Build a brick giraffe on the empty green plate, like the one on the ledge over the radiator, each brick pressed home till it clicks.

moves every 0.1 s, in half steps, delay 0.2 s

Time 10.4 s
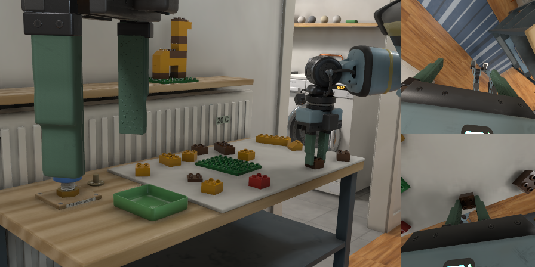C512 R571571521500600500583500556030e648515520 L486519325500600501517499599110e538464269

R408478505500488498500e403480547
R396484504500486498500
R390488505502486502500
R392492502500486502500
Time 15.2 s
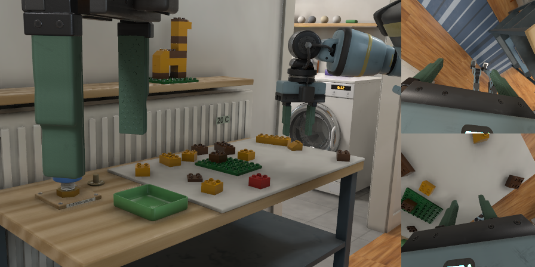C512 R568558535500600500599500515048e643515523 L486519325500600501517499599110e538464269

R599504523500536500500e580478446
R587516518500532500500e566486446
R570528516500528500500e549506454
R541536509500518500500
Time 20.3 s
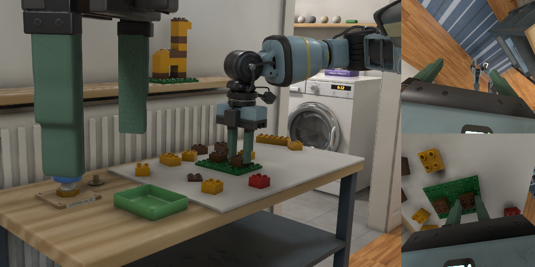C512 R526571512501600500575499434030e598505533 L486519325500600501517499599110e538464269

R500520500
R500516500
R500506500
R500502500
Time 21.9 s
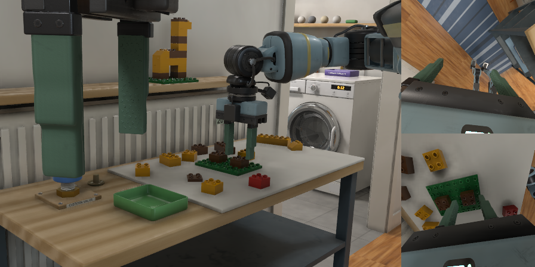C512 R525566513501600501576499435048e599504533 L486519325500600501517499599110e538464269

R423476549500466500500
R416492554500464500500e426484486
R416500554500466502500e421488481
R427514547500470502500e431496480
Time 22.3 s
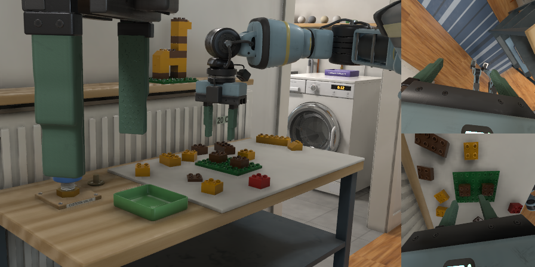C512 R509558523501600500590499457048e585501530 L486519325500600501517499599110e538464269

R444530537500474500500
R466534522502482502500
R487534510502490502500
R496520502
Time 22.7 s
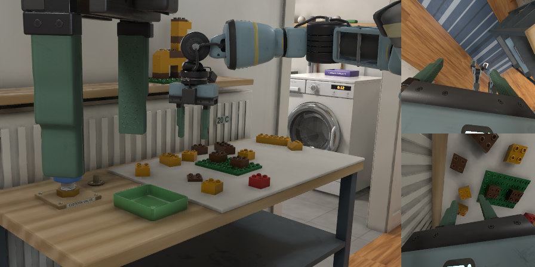C512 R497562530501600499596499473048e574501527 L486519325500600501517499599110e538464269

R500508500
hold
hold
R500516502
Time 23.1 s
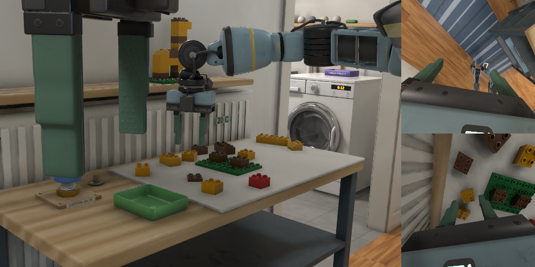C512 R496566531500600500597500476048e573502526 L486519325500600501517499599110e538464269

R500532502
R500538500
R500532500
R500518500
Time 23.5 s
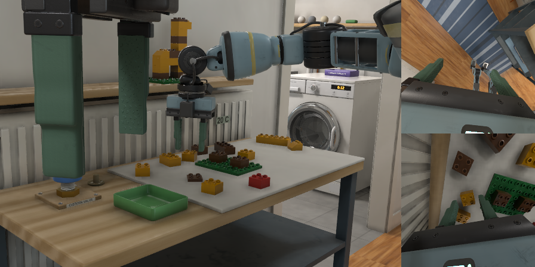C512 R496571531500600500597500476048e572504526 L486519325500600501517499599110e538464269

hold
hold
hold
R500498500498500500460
R500500500498500500460
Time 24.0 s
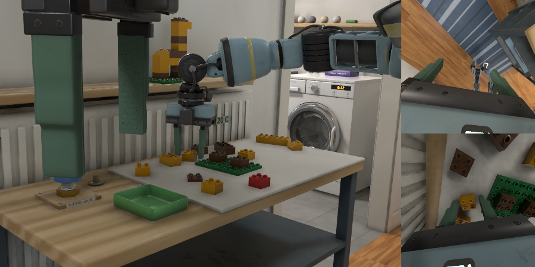C512 R496574531500600500597500476048e572505526 L486519325500600501517499599110e538464269

R500500500500500500460
R500500500502500500466
hold
hold
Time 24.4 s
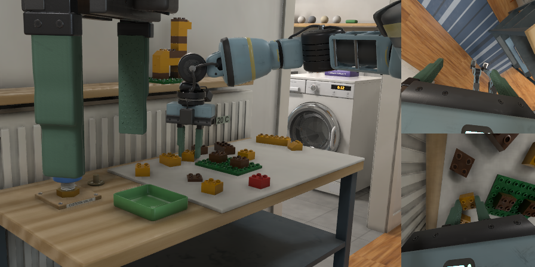C512 R496573531500600500597500476030e572505526 L486519325500600501517499599110e538464269

R502490500
R504472498498502500500
R513460494500512500500
R529462487500524498500
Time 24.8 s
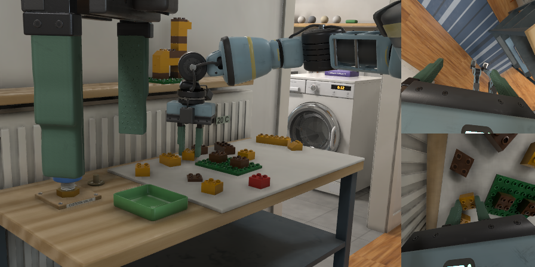C512 R497572531500600500597500476030e572505526 L486519325500600501517499599110e538464269

R540466481500534498500
R546472479500538498500
R548478478500538498500
R550484476500538498500
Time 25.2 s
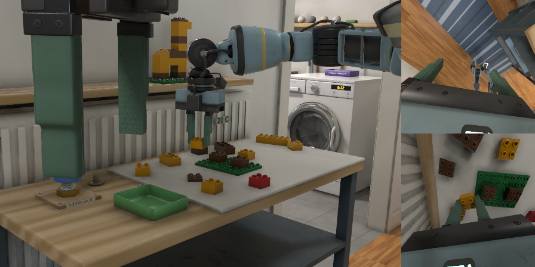C512 R503564528501600500590500457030e578502528 L486519325500600501517499599110e538464269

R542496481500530498500
R527514489500520498500
R511522495500510500500e508500503
R502512498500504500500e500496500
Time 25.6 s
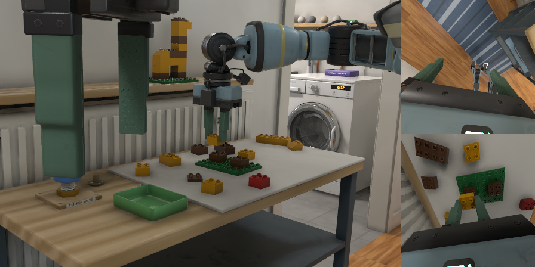C512 R513562524502600501577499436030e588502531 L486519325500600501517499599110e538464269

hold
R500500500
hold
hold
R500510500
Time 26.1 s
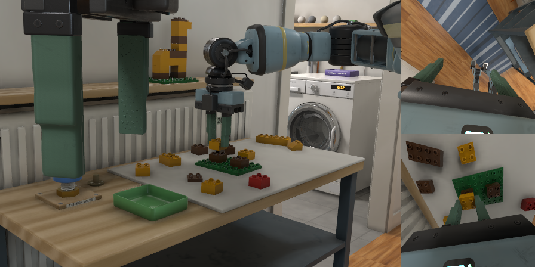C512 R513564523502600501575499434030e589502531 L486519325500600501517499599110e538464269

R500516500
R502514500
R502508500
R502512500
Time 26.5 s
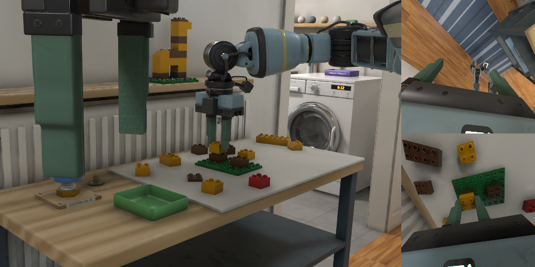C512 R513566523502600501575499434030e589503531 L486519325500600501517499599110e538464269

R502520500
R502522500498500500500
hold
R502512500
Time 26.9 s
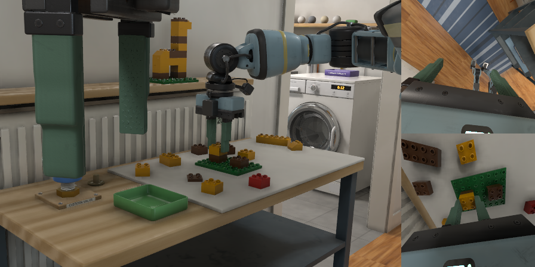C512 R514567523500600501575500434030e589503531 L486519325500600501517499599110e538464269

R502504500
R502502500
hold
hold
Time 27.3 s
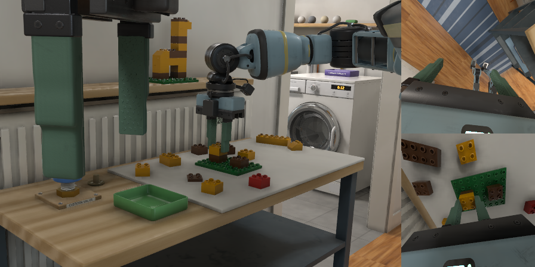C512 R514567523500600500575500434030e589503531 L486519325500600501517499599110e538464269

R500502500500498498518
hold
R500500500
hold
R500488500
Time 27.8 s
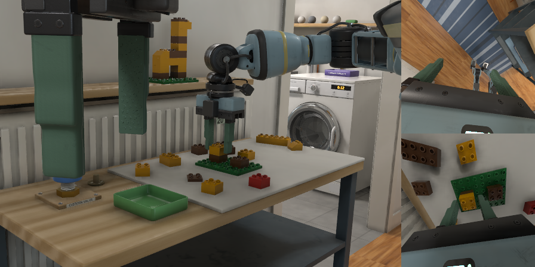C512 R514567523501600500575499434048e589503531 L486519325500600501517499599110e538464269

R498470500
R483460490500508500500
R457466473500522500500
R435478459500532500500
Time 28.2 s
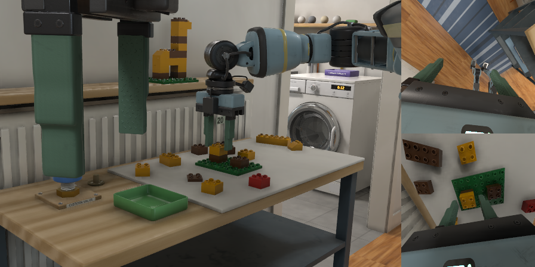C512 R513563523501600500575499434048e588502531 L486519325500600501517499599110e538464269

R424492454500536500500e425484476
R424502452500538500500e422486471
R422504453500538502500e419492465
R424506452500538502500
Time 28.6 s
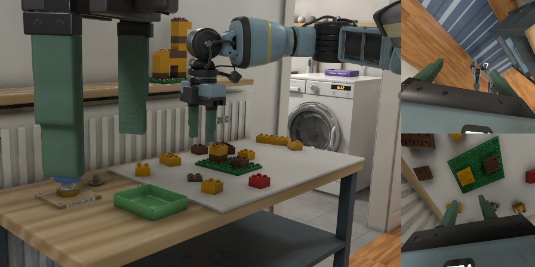C512 R499559514501600500557499418048e572499526 L486519325500600501517499599110e538464269

R422506453500538502500
R424510454500538502500
R427514456500536502500
R442520464500528502500
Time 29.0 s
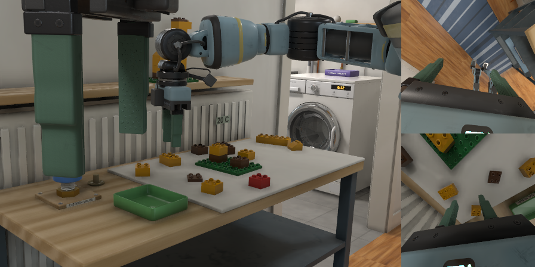C512 R484560505501600500534499406048e559499519 L486519325500600501517499599110e538464269

R465526478500518500500
R485522492500510500500
R494510497
hold
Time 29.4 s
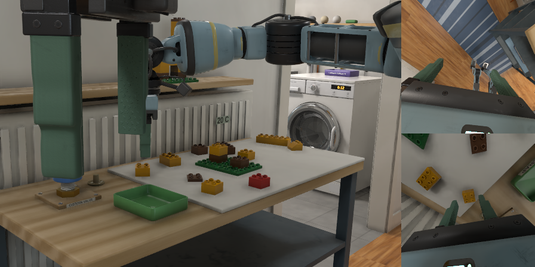C512 R472565498501600500513500401048e547501510 L485519325500600501517499599110e538464269

hold
hold
R500516502500498500500
R500532502
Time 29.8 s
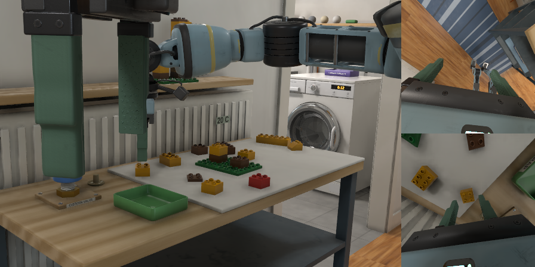C512 R471566497500600500512500401048e547502509 L486519325500600501517499599110e538464269

R500536502
R500530500
R500518500
hold
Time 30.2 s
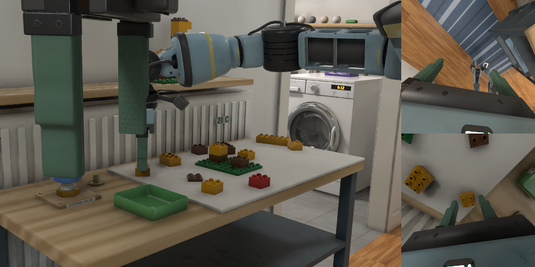C512 R471572497500600500512500401048e546504509 L486519325500600501517499599110e538464269

hold
hold
R500500500500498500460
R500500500500498500460
R500500500500500500460
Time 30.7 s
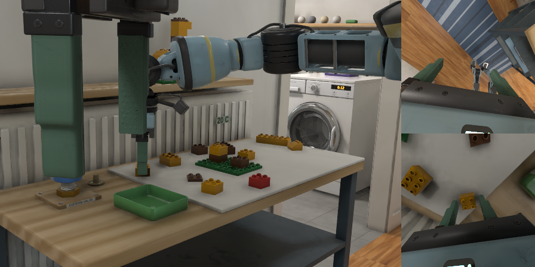C512 R471573497500600500513500401047e546505509 L486519325500600501517499599110e538464269

hold
R500488500
R500470500500502500500
R515456504500510500500
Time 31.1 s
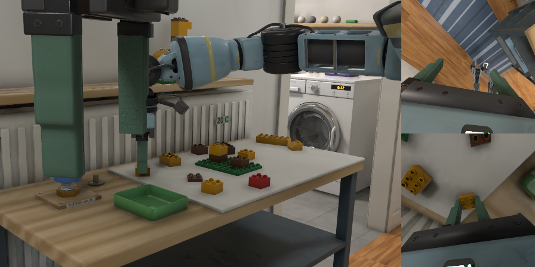C512 R471573497500600500513500401030e546505509 L486519325500600501517499599110e538464269

R537450510500524500500e536464530
R560456517500532500500e553470544
R579472523500536498500e568482551
R587488524500538498500
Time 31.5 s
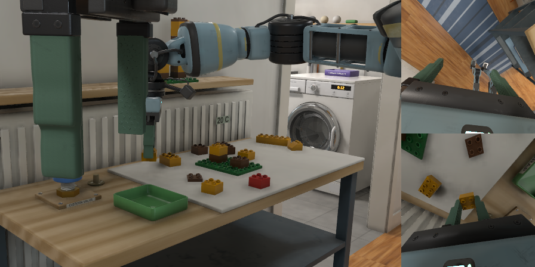C512 R478563499500600500498500400030e553499515 L486519325500600501517499599110e538465269

R587490524500536500500
R589496524500536498500
R587492524500538498500
R588492526500538498500
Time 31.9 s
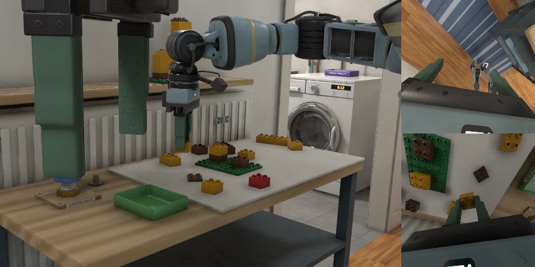C512 R495561504500600501474501404030e567498523 L486519325500600501517499599110e538464269

R588494526500536498500
R585498524500536498500
R579506521500534498500
R560516517500526498500
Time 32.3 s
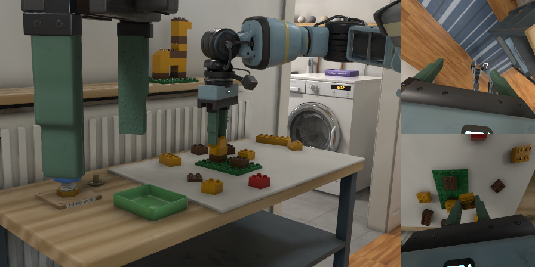C512 R517559510501600501445501417030e590501531 L486519325500600501517499599110e538464269

R533524508500514500500
R512522503500506500500
hold
R500502500
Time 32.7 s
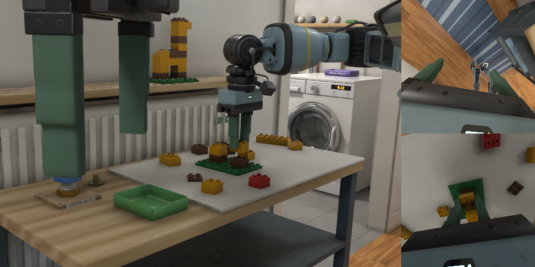C512 R525563513501600500434501425030e598503533 L486519325500600501517499599110e538464269

hold
hold
R500510500
R500520502498500500500
R502516502
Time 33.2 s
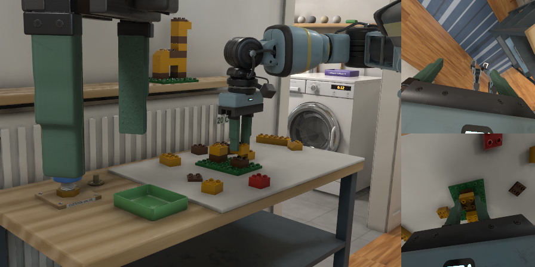C512 R525563513502600500434501425030e599503533 L486519325500600501517499599110e538464269

R502506502
R500510500
R500518500
R500522500500500500500
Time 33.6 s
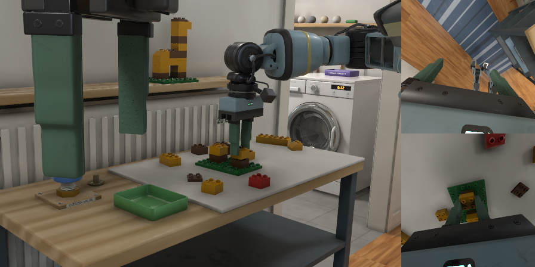C512 R526566513501600500434501425030e599504533 L486519325500600501517499599110e538464269

hold
R500510500
R500502500
R500500500
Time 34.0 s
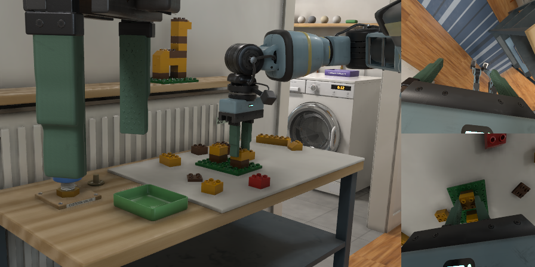C512 R526567513501600500434501425030e599504533 L486519325500600501517499599110e538464269

hold
R500500500500500500500
hold
R500500500500500500518
hold
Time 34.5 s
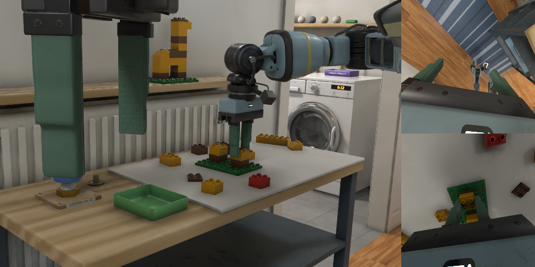C512 R526567513501600500434501425030e599504533 L486519325500600501517499599110e538464269

hold
hold
R500498500
R500482500
R502464502
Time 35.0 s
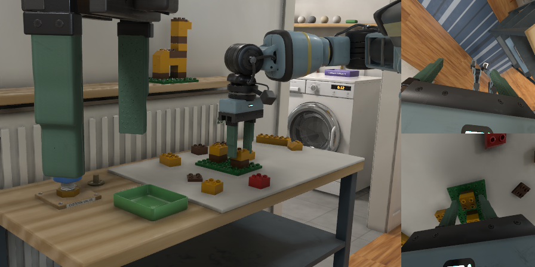C512 R526567513501600500434501425048e599504533 L486519325500600501517499599110e538464269

R508452517500498500500
R516448536500496502500
R527462561502494502500
R538484582502492502500
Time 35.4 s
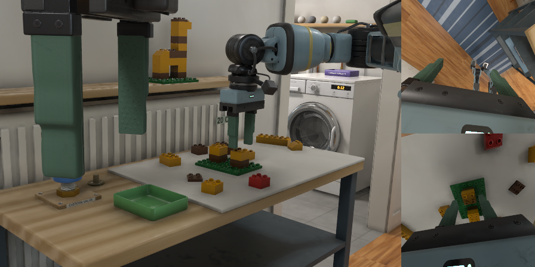C512 R526560514501600500434501425048e601503533 L486519325500600501517499599110e538464269

R543498592502492504500
R543504594502492504500
R541506592504492504500e544514495
R541506592504490504500e536518494 Le500502500
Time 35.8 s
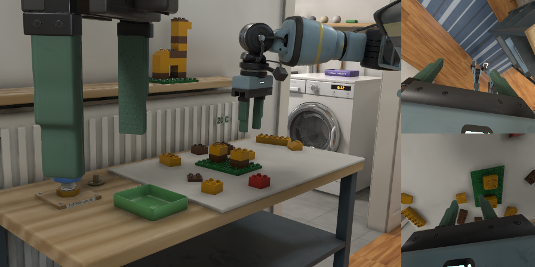C512 R535555533498600501439500421048e614505532 L486519325500600501517499599110e538464269

R543504594502490504500
R541504592502492504500
R543506592504492502500
R541504592504492502500
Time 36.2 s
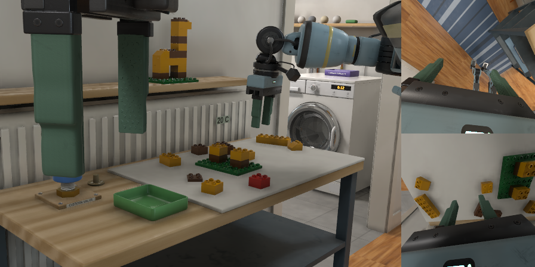C512 R543556551495600503444499417048e620508531 L486519325500600501517499599110e538464269

R541508592502492504500
R541512590502492504500
R533524575502492504500
R523534558502494502500
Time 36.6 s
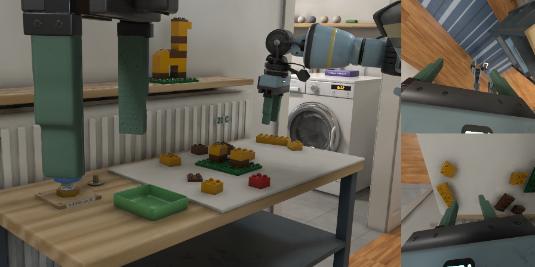C512 R553558573493600504450500413048e622508531 L486519325500600501517499599110e538464269

R512536533502496502500
R502530514
R500518504
hold
